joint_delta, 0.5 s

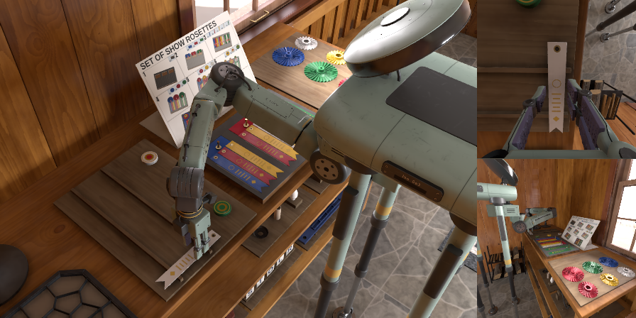R joints -4 106 -83 119 107 -88 33, 394 380 60, 0 0 -100, -100 -1 0, 38. Torso joints 605. Base. Camera -161 848 1132, 45 -52 -72, -76 -65 0

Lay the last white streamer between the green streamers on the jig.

R492482473503471515510500
